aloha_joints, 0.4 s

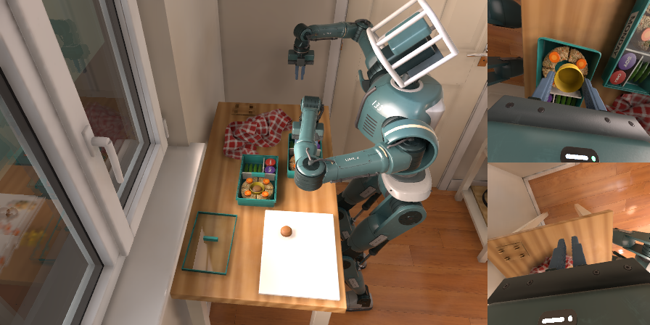R joints 120 84 -108 115 -82 100 -58, 359 -401 154, -1 -1 -100, -100 1 1, 13. L joints 88 23 -84 118 -90 97 5, 337 35 99, 1 2 -100, 100 -1 1, 54. Torso joints 413. Base. Camera 438 1136 1099, 9 -71 -70, -100 -10 -3
[1.533, 0.394, -1.470, 2.066, -1.572, 1.685, 0.090, 0.49, 2.095, 1.467, -1.882, 2.009, -1.435, 1.747, -1.013, 0.11, 0.413, 0.000, 0.000, 0.000]

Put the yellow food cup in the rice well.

[1.501, 0.364, -1.501, 2.064, -1.619, 1.655, 0.116, 0.46, 2.095, 1.467, -1.882, 2.008, -1.435, 1.746, -1.013, 0.11, 0.413, 0.000, 0.000, 0.000]
